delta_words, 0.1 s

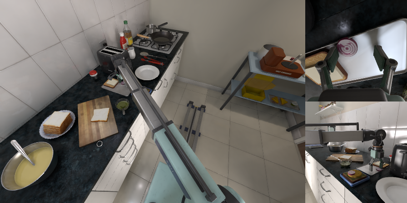R -243 656 708, -3 100 2, 74 4 -68, 73. Base. Camera 670, 0 78 62, 100 0 0

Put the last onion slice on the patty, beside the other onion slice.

R right 1 down 5 near 1 tipaway 0 close 8 B500500500
